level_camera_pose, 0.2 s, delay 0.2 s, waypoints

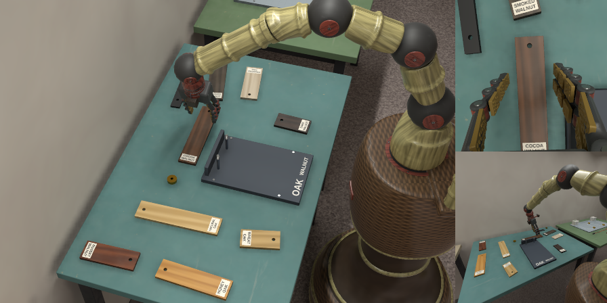R -92 1415 1388, 9 94 33, 96 1 -29, 70. Base. Camera 1487, -1 76 65, 100 1 0
R477854597509594533596501471070 B500500500

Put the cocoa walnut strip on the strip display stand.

R477856597 B500500501
